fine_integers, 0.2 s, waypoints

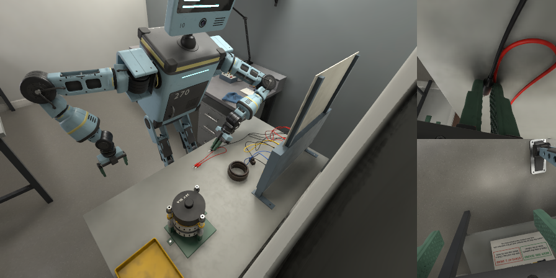R 31 -448 717, -1 2 -100, 0 100 2, 110. L 293 42 769, -11 -56 -82, 98 -20 1, 11. Base. Camera 813 -608 1563, -50 56 -66, 70 71 9
3077,-44799,71719,37,-31344,-316,11000,29271,4176,76877,20768,16867,-6473,1052,0,0,0

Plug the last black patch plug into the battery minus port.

3079,-44793,71725,38,-31344,-316,11000,29509,4870,80599,19937,18006,-5872,0,-1,-1,-1
